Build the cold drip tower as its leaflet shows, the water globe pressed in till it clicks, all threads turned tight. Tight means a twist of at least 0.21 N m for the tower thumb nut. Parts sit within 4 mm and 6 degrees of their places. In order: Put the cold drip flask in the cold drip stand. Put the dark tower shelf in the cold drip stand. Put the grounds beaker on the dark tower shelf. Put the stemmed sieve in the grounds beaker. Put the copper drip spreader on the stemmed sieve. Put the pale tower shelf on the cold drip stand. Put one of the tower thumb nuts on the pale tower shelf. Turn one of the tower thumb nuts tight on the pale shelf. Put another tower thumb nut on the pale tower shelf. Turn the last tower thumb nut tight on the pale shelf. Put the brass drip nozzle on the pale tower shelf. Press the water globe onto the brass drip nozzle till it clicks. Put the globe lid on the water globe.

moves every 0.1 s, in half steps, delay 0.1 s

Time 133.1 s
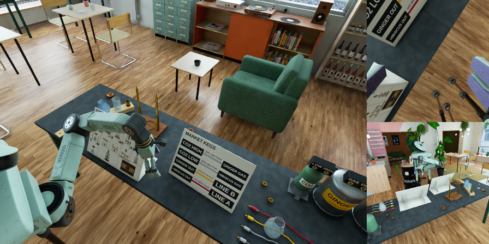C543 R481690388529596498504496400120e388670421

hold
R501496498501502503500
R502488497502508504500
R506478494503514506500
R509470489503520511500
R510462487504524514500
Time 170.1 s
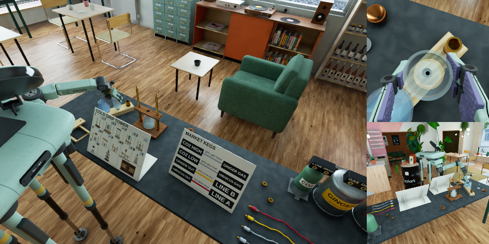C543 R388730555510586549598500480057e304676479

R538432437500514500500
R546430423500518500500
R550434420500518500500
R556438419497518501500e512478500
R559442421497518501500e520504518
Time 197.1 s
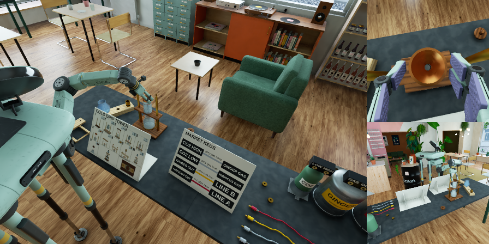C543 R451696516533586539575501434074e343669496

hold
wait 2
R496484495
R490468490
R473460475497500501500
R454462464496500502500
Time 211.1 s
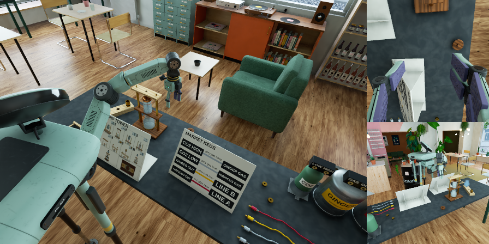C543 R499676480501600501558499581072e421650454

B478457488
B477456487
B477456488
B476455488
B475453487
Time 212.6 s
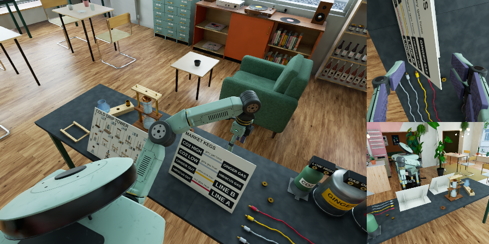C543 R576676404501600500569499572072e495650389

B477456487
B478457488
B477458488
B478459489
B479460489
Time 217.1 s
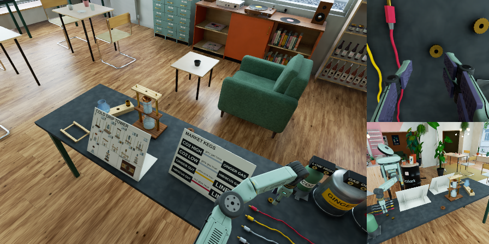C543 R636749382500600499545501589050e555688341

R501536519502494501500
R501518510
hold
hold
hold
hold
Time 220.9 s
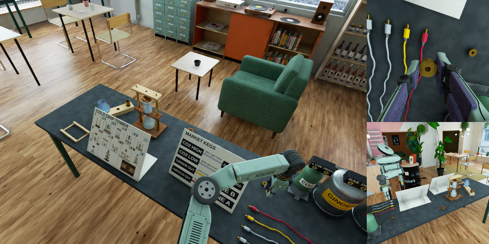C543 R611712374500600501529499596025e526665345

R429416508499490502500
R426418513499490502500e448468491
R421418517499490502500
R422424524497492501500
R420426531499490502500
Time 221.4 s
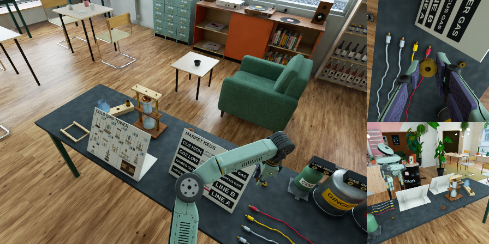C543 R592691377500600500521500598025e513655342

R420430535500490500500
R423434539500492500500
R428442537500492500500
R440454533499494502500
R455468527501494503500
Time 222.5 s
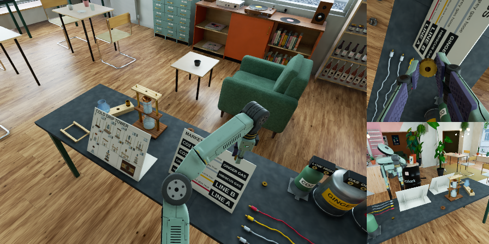C543 R569672388500600500512500599025e505649338

hold
B502501501
B506505503
R499500502 B512511507
B519517511
B526522515
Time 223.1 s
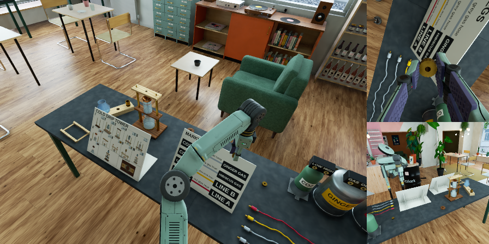C543 R565672395499600500510500599025e501649344

B531527518
B536532522
B540536524
B544540527
B547542528
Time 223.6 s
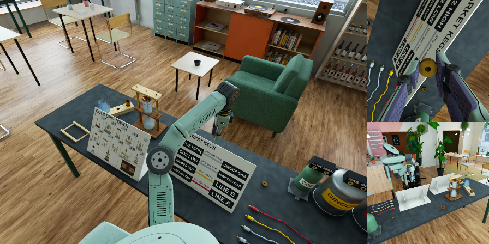C543 R544672426500600500502500600025e485649370

B549544530
B550545530
B550545530
B550545530
B549544529
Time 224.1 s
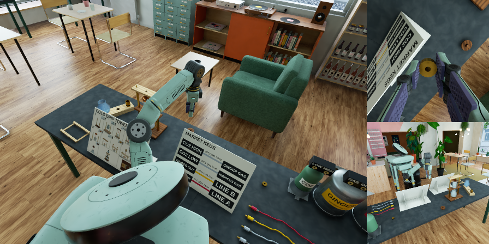C543 R509672470500600500490500599025e460649403

B546542528
B543538526
B541536525
B537532522
B531528519
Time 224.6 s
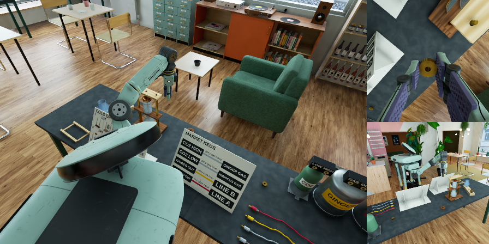C543 R482673497500600500482500598025e436649429

B525522515
B519517511
B512510507
B506505504
hold
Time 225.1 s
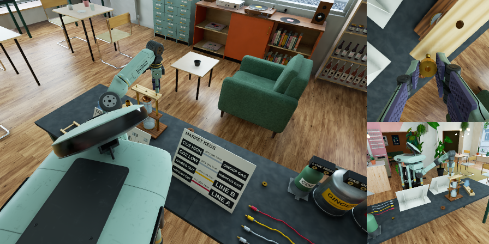C543 R469673508500600499478501598025e425649439

hold
hold
hold
R497506501
R494512499
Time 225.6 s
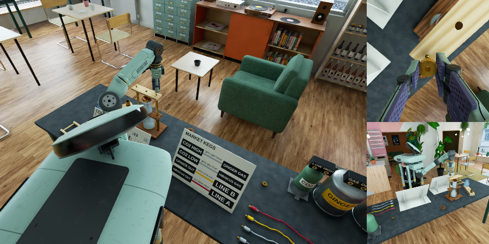C543 R469673508500600500478500598025e425649439

R494516499
R495514497
R498512499
R498512499
R500512500
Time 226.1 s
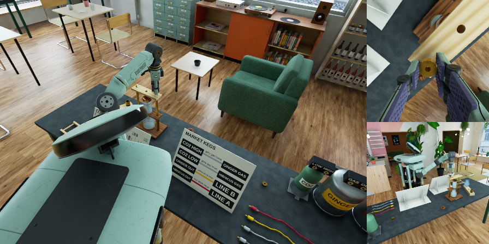C543 R468677508500600500478500598025e422650438

R500512500
R500512500
R500510500
hold
hold
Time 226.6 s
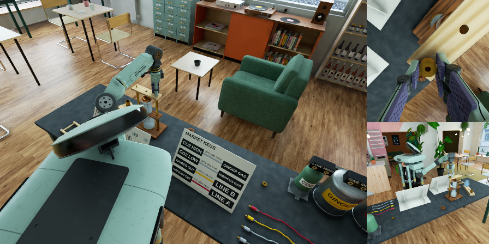C543 R468679508500600500478500598025e421651438

R499504502500544500500
R499504502500590500500
R499504502500612500500
R499504502500612500500
R499504502500614500500
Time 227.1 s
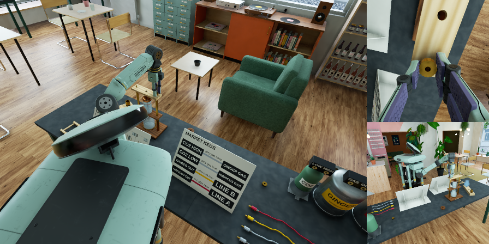C543 R468679508500600500547500588025e420654441

R499504502498612499500
R499504502498616499500
R499504502500616500500
R499504502500614500500
R499504502500614500500
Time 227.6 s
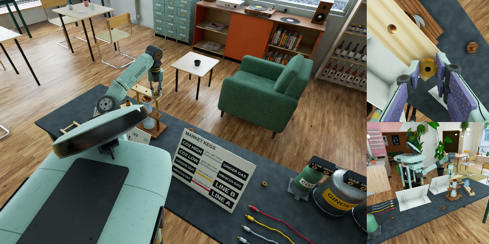C543 R468679508500600500600500507025e421658443

R499504502500614500500e499504502
R500504500498614499500
R500504500498612499500e499496497
R500504500500614500500
R500504500500614500500e498500499
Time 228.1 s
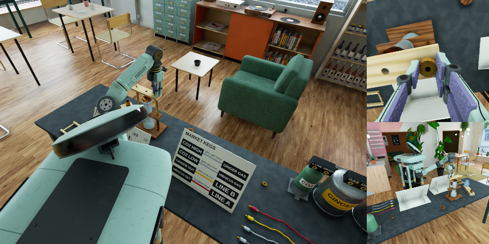C543 R469679508500600500559500419025e420658443

R499504502498614499500
R499504502498612499500e500500500
R500504500500614500500
R500504500500614500500e498500499
R499504502498612499500
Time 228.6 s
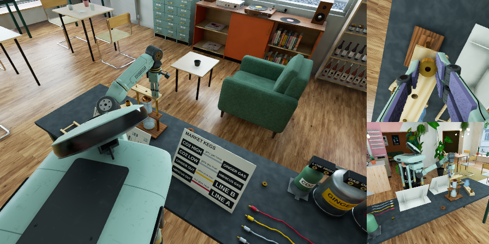C543 R469679508500600500462500407025e420659443

R499504502500614500500e498500499
R499504502500612500500
R499504502500614500500e498498499
R499504502500614500500
R499504502500614500500e498498499
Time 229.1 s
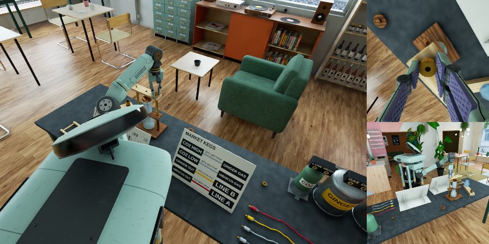C543 R469679507500600500401500483025e420659443

R499504502500606500511
R499504502500568500500e499498497
R499504502500516500500
R499502502500456500500
R501498498500410500500
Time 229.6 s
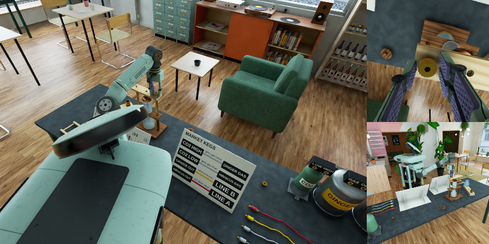C543 R468680508500600500402500520036e420658443

R501498498500388500500
R502500501500386500500
R501500503500384500500
R500500500500384500500
R500500500500382500500
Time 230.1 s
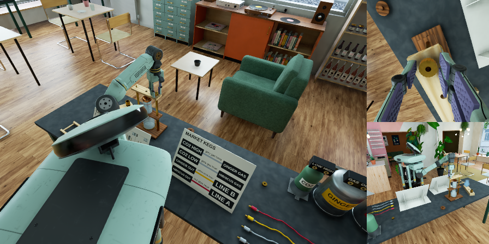C543 R469679508500600500431500427036e420654440

R500500500500382500500
R501498503500382500500
R499500502500382500500e502492497
R500500500500386500500
R500502500500384500500e498504503
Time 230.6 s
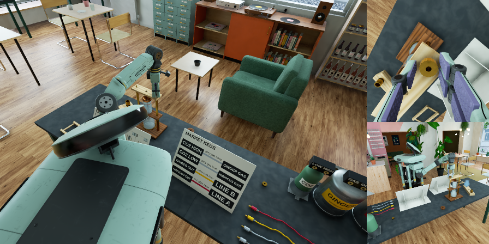C543 R469679508500600500529500404036e421651438

R500500500500382500500
R499500502500384500500e501498498
R499498502500384500500e502500501
R500500500500384500500
R500500500500382500500e499504502
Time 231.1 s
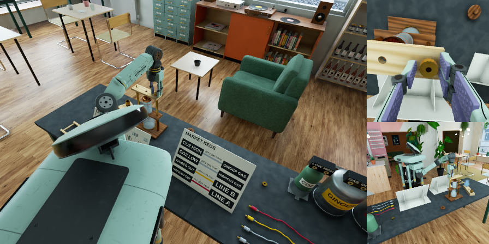C543 R468679508500600500597500477036e421650438

R498500499499384502500
R500500500500384500500e498504503
R500500500500384500500e496502502
R498500499500384500500
R498502499500384500500e500500500
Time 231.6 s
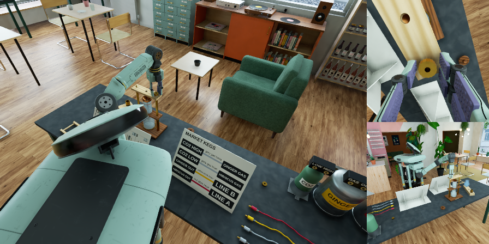C543 R468679508500600500568500573036e421650438

R501500498500384500500
R500500500500386500500e501504503
R498498499500384500500e499502502
R498500499500392500477
R500500500500428500500
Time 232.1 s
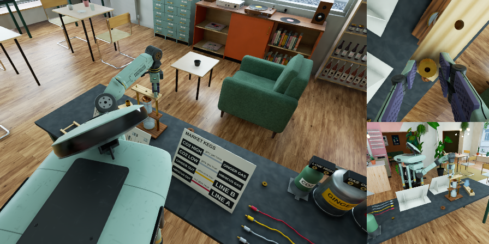C543 R468679508500600500473500596036e421650438

R501500498500470500500
hold
hold
R499500502500500500500
hold
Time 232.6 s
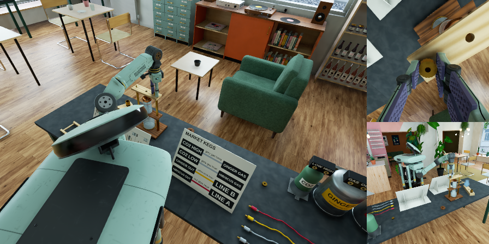C543 R468679508500600500460500592025e421649437

hold
R499500502500544500500
R499500502500586500500
R499500502500608500500
R499500502500610500500
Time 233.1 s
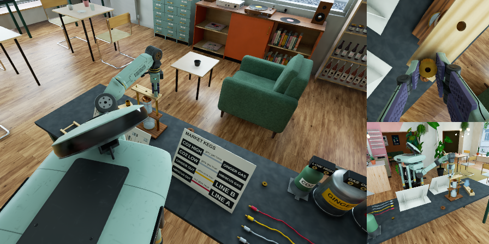C543 R468679508500600500518500598025e420652439

R499500502500610500500
R499500502500608500500
R499500502500610500500
R499500502500610500500
R500500500500606500500
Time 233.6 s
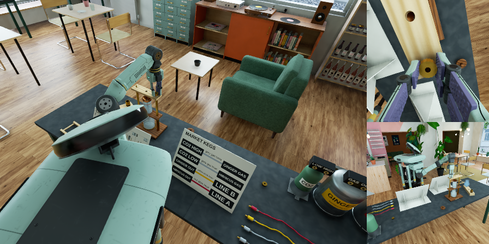C543 R468679508500600500591500541025e420656442

R500500500500608500500
R500500500500610500500
R500500500500608500500
R500500500500608500500e501502503
R500500500500608500500
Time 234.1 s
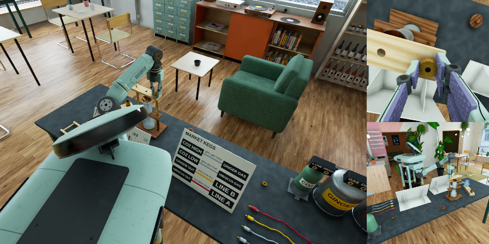C543 R469680508500600500589500455025e420659444

R500500500500606500500e499496497
R500500500500610500500
R500500500500608500500e499498497
R500500500500610500500
R497500501500608500500e498498499
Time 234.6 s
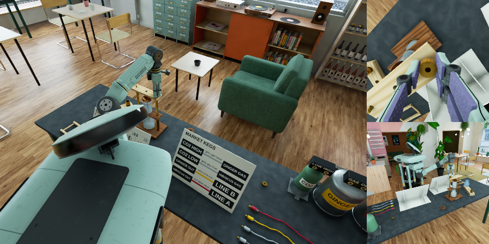C543 R469680508500600500513500401025e420659444

R497500501500608500500e498494496
R497500501500610500500
R499500502500610500500e500500500
R499500502500608500500
R499500502500608500500e501498498
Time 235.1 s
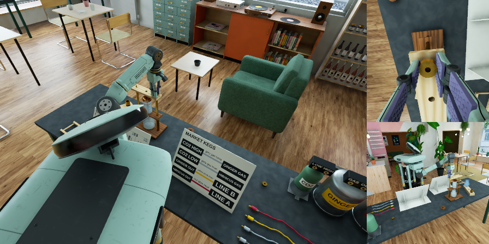C543 R469680507500600500425500434025e420659443

R497500501500608500500
R497500501500610500500e501496498
R499500502500608500500
R499500502500602500511e501496498
R499500502500564500500
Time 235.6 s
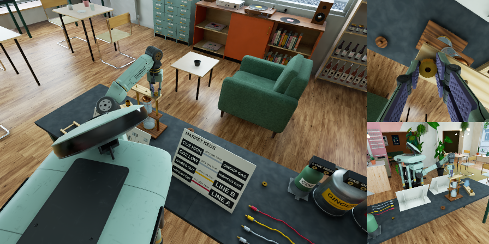C543 R468680507500600500402500522025e420660443

R499500502500516500500
R500500500500456500500
R502500501500410500500
R503500499500388500500
R502500501500382500500
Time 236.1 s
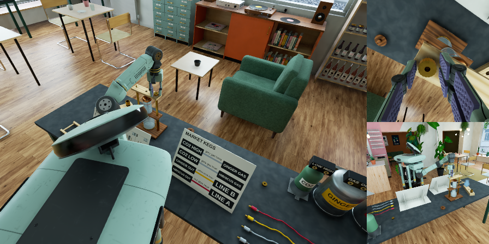C543 R469680508500600500402500481036e420657442

R500500500500382500500
R500500500500384500500
R500500500500386500500
R499500502500384500500e503474486
R499498502500386500500
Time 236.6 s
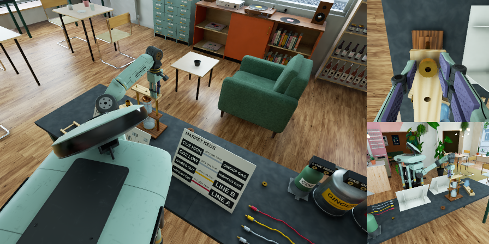C543 R469680508500600500467500406036e421652439

R500498500500382500500e501494498
R502500501500384500500
R501502503500384500500e500502500
R500500500500382500500e500500500
R500500500500384500500
